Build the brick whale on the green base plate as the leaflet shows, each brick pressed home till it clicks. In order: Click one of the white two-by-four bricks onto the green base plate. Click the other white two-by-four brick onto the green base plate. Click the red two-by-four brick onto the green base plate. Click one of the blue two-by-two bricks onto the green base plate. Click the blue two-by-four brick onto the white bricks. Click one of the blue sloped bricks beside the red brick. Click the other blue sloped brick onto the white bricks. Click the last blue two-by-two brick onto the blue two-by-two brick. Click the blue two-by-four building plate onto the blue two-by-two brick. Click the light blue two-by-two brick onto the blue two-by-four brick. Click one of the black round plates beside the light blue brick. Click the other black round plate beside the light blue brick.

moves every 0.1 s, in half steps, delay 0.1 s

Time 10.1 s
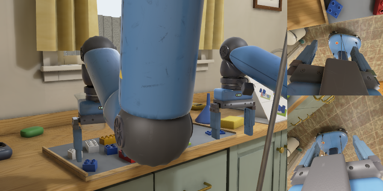C508 R558557461500600500596500529094e594520392 L473557422500600500596500529094e499523350

hold
E490503
E468510
E445518
E436521
E450516
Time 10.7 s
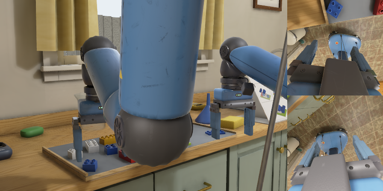C508 R558557461500600500596500529094e594520392 L473557422500600500596500529094e499523350

hold
hold
hold
hold
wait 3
B502498502
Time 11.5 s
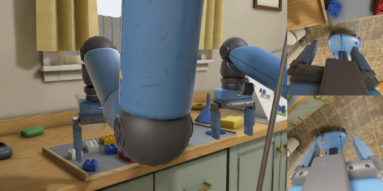C508 R558557461500600500596500529094e594520392 L473557422500600500596500529094e499523350

B506495506
B511490511
B517486515
B522481520
B526478524
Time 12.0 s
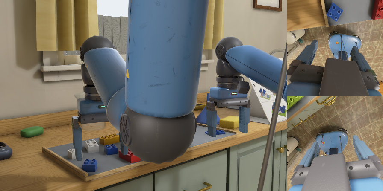C508 R556557468500600500594500534094e595520403 L473557426500600500594500534094e502523356

B529475527
B532473530
B534472533
B536471534
B536470534
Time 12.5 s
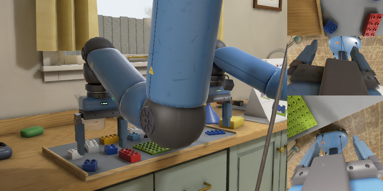C508 R548557489500600500589500545094e595520428 L471557437500600500589500545094e509523371

B536470533
B535471532
B533473531
B529475529
B526478525
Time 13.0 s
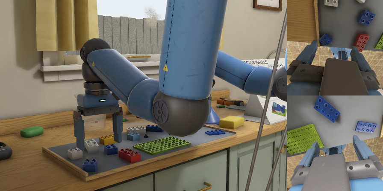C508 R538557510500600500583500555094e592520455 L468557448500600500583500555094e513523387

B522481521
B517485516
B512489512
B507494507
L501498496
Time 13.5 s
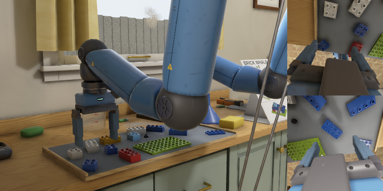C508 R532557519500600500580500560094e590520467 L466557453500600500580500560094e515523395

hold
hold
hold
hold
hold
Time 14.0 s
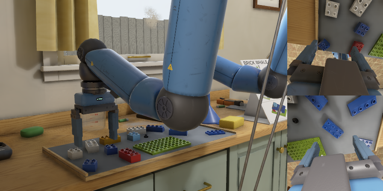C508 R532557518500600500580500560094e590520467 L466557452500600500580500560094e515523395

R470502509500478500460 L494502523500478500486
R441504513500452500460 L489504545500454500500
R420504518500430500460 L483504561500434500500
R408506522500414500500 L479506568500420500500
R405506523500408500462 L479506570500414500500
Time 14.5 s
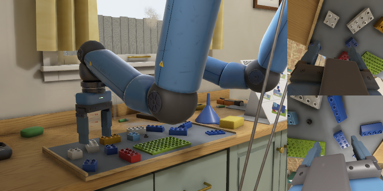C508 R516558522500600500540500592071e577514474 L462558465500600499543501590080e509520404

R408504522500408500500 L483506568502414501500
R411506522501410503500 L484508566502418501500
R417510519501420503500 L486512560502426501500
R438518513502444501500 L488516543502448501500
R463522509502468501500 L493520524501470498500
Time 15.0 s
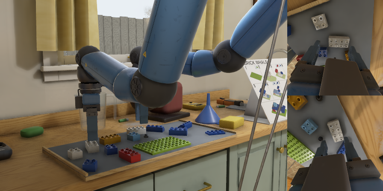C508 R493562528501600500466500594048e559500483 L458562482500600499474501597080e502515417

R484514502499486502500 L498514511501486498500
L501502503502496501500
hold
hold
hold
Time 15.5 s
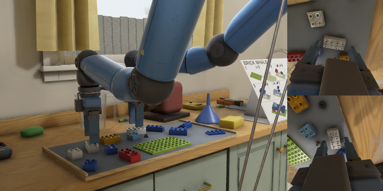C508 R491564528500600499460500592048e557498484 L457563483500600500468500595080e501514418

hold
R497500501 L498500499
hold
hold
hold
R502518497
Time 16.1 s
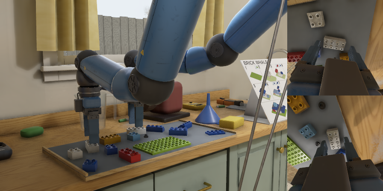C508 R490564528500600500460500592048e557497484 L457564483500600500468500595080e501514417

R502534497503500499500
R501530498
R501518498500500500500
R500508500
R500502500
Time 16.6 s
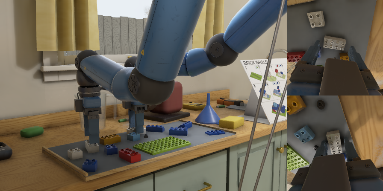C508 R491570528500600500460500592048e556497484 L457564483500600500468500595080e501514417

hold
R501498498500500500473
hold
hold
R500500500
hold
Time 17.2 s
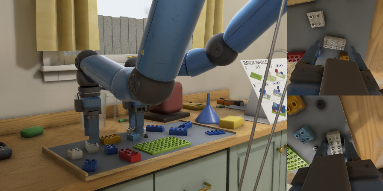C508 R491570528500600500460500592035e556497484 L457564483500600500468500595080e501514417

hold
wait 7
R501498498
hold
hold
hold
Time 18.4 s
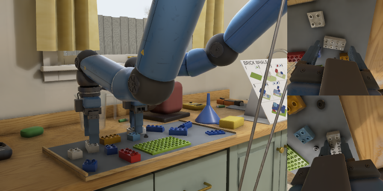C508 R491570528500600500460500592030e556497484 L457564483500600500468500595080e501514417

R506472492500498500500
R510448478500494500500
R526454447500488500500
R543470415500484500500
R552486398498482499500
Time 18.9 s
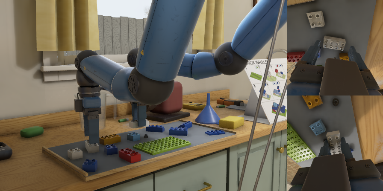C508 R496561517499600501453499588031e565507475 L457564484500600500468500595080e501514417

R554496394498482499500
R551508399498482499500
R546518410498484499500
R531526439498490499500
R516532470500494500500
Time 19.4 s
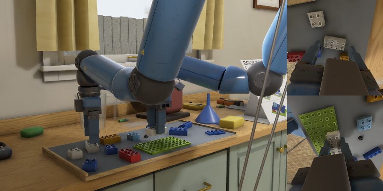C508 R509563492500600500440500580030e581518461 L457563483500600500468500595080e501514417

R505524489
hold
hold
hold
R500502500
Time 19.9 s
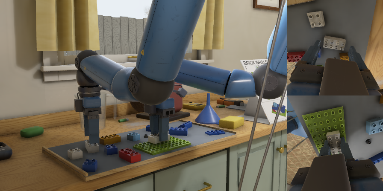C508 R509567491500600500439499580030e583519460 L457564483500600500468500595080e501514417

R500504500
R500506500
R500506500
R500510500
R501516498501500498500
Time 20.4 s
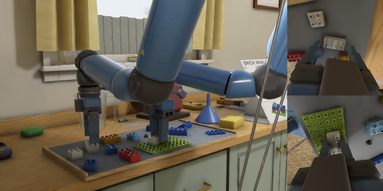C508 R509568491500600500439499579030e582519460 L457563483500600500468500595080e501514417

R501524498
R501532498
R501530498
hold
hold
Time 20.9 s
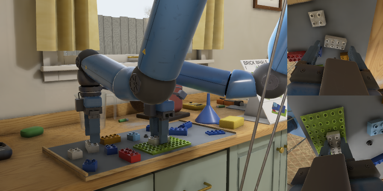C508 R509568491500600501439499579030e582519460 L458563483500600500468500595080e501514417

R501514498
R501502498498500499510
R501500498498500499509
hold
hold
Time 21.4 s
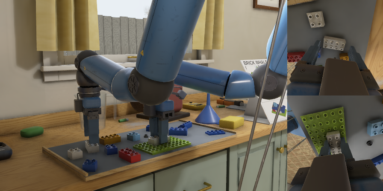C508 R509568491500600501439500579034e582519460 L457564483500600500468500595080e501515417

hold
hold
hold
hold
R501474503 L501518498
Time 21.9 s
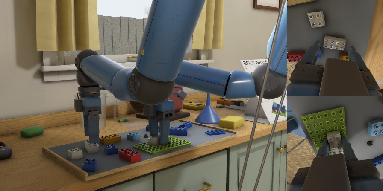C508 R509569491500600500439500579039e582519460 L457564483500600500468500595080e501514417

R509450508499504502508 L501534496
R536458536499518502500 L501530496
R563482567500532500500 L501518498500500500473
R575494582500542500500 L502508501
R578500581500548500500
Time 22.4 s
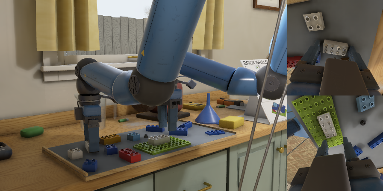C508 R521560504499600500458500591047e587520462 L457570483500600500468500595079e502515417

R578500581501550498500
R575500582501550498500
R575500582501550498500
R574500579501548498500
R569500576500542500500
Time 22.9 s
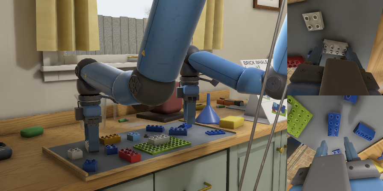C508 R542560526500600500505500600047e593520468 L457570483500600500468500595062e502515417

R564502570500536500500
R547504551501524498500
R529506529501512498500
R511504512
hold
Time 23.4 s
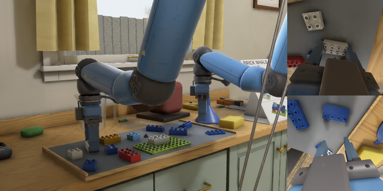C508 R553562538500600500525500597047e595520472 L457570483500600500468500595062e502515417

hold
R501500498
hold
hold
hold
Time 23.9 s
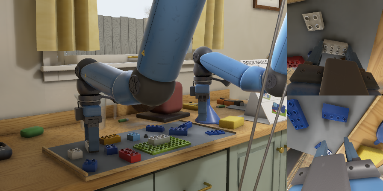C508 R553562538500600500525500597047e595520472 L457570483500600500468500595062e502515417

hold
L503500499
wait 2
L500500500
L500482500
L500452500
L517432500500512500500
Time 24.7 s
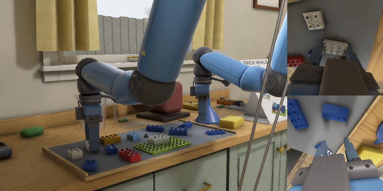C508 R553562538500600500525500597047e595520472 L458567483500600500468500595062e502515417

L552426499500532500500
L586444498500550500500
L612476498500566500500
L624496499500576500500
L624500499502582501500
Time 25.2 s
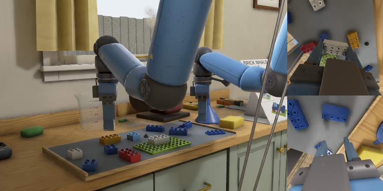C508 R553562538500600500525500597047e595520472 L478553483499600501512499599062e512519412

L624502499503582502500
L624502499503578502500
L610518502500566500500
L584544504495550497500
L553558504492532497500
